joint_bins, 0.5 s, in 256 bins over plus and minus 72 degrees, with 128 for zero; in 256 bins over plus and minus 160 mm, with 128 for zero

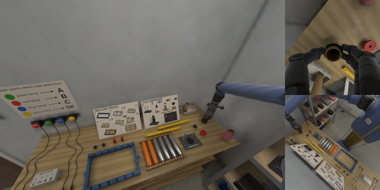R joints 92 59 -120 64 -64 13 -47, 789 -751 110, 0 0 -100, -82 57 0, 48, tips 0 -35 176, 15 35 177, -15 36 177. Torso joints 899. Base. Camera 145 -17 881, 81 -5 -58, -7 -100 -1

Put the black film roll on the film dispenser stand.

139 134 127 142 121 124 133 55 128 130 128 128 127 128 128 126 128 129 128 128 128
